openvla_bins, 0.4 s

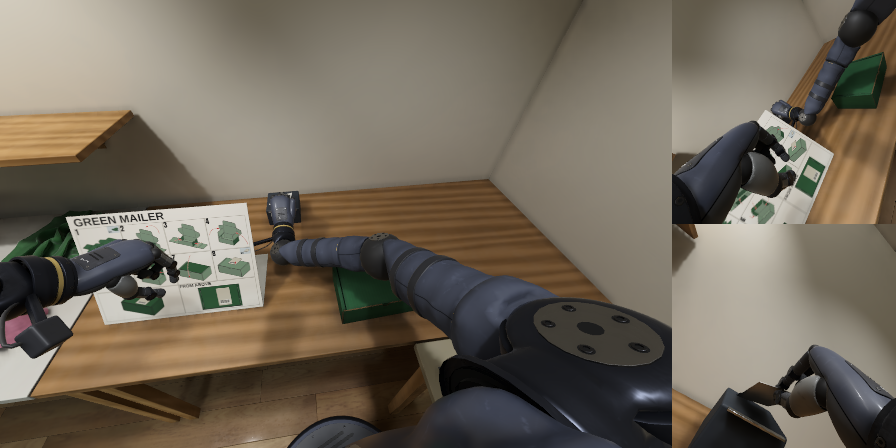R -190 -80 832, -11 -33 94, -5 -94 -33, 0, tips 15 39 124, 18 49 125, 6 44 66, -9 40 59, -21 40 53. L -302 107 430, 3 57 82, -45 74 -50, 5, tips 14 -33 125, 16 -62 125, 6 -44 74, -10 -40 66, -21 -39 60. Base. Head -28 45. Camera 664, 0 -71 -71

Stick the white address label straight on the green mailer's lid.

148 96 109 145 126 130 0 128 128 128 128 128 128 128 128 126 128 129 127 128 129 127 128 128 128 128 128 128 13 128 128 128 128 128 128 128 128 128 128 128 128 128 128 128 128 128 128 128 128
